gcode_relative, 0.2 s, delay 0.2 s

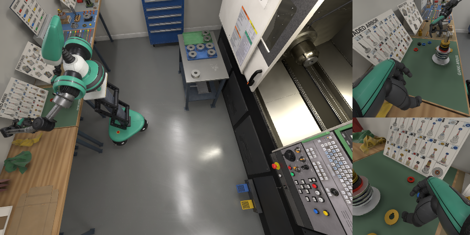R 459 -179 96, -15 48 -86, 96 29 -1, 27, tips 15 18 124, 15 76 125, 6 44 74, -10 40 66, -22 39 59. L 497 273 202, -41 -28 -87, -57 82 1, 35, tips 15 -13 125, 15 -81 125, 7 -44 74, -10 -41 66, -21 -39 60. Base. Camera -684 943 1361, -4 -43 -90, -99 13 -2

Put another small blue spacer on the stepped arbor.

T1 G91 G1 X9.1 Y-14.1 Z-12.3 A0.2 B-0.2 C4.0 S26.9
T2 G91 G1 X0.0 Y0.0 Z0.0 A0.0 B0.0 C0.0 S34.3
